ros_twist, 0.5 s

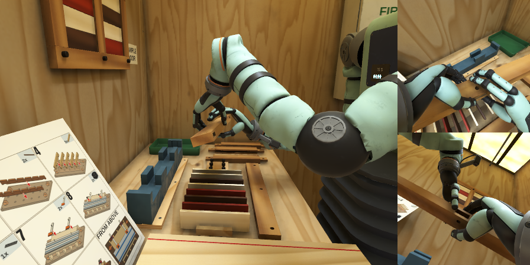R 468 -92 201, 89 37 -28, 34 -10 94, 36, tips 13 15 104, 18 63 105, 3 64 105. L 469 -66 212, -34 -44 -83, -94 8 34, 39, tips 12 -14 104, 17 -65 105, 3 -65 105. Base. Camera 451 593 353, 9 -97 -24, -100 -9 -1

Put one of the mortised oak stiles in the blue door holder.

right_twist: {linear: {x: -0.001, y: 0.000, z: 0.000}, angular: {x: 0.00, y: 0.00, z: 0.00}}
right_gripper: {position: 0.022}
right_thumb: {thumb_x: 0.000, thumb_y: 0.019, thumb_z: 0.003}
right_index: {index_x: 0.002, index_y: -0.008, index_z: 0.002}
right_middle: {middle_x: -0.002, middle_y: -0.009, middle_z: 0.002}
left_twist: {linear: {x: -0.001, y: 0.000, z: 0.000}, angular: {x: 0.00, y: 0.00, z: 0.00}}
left_gripper: {position: 0.024}
left_thumb: {thumb_x: 0.000, thumb_y: 0.000, thumb_z: 0.000}
left_index: {index_x: 0.000, index_y: 0.000, index_z: 0.000}
left_middle: {middle_x: 0.000, middle_y: 0.000, middle_z: 0.000}
cmd_vel: {linear: {x: 0.000, y: 0.000}, angular: {z: 0.000}}
